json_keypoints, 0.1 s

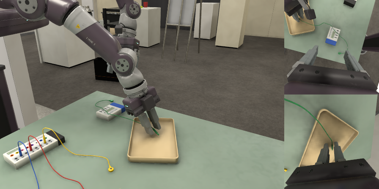R 661 -33 29, 35 9 -93, 50 83 26, 20. L 482 129 141, -1 -42 -91, -100 9 -2, 85. Camera 856 -629 424, -33 85 -41, 93 36 -1
{"right": {"points": [619.2, -43.9, 141.5, 650.9, -49.8, 24.2, 670.6, -16.9, 34.6]}, "left": {"points": [483.5, 179.0, 249.8, 429.3, 133.2, 139.6, 534.3, 124.0, 142.2]}}

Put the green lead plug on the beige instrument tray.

{"right": {"points": [617.8, -44.6, 151.0, 649.6, -50.4, 33.8, 669.2, -17.5, 44.2]}, "left": {"points": [483.4, 179.3, 249.8, 429.2, 133.5, 139.6, 534.2, 124.3, 142.2]}}
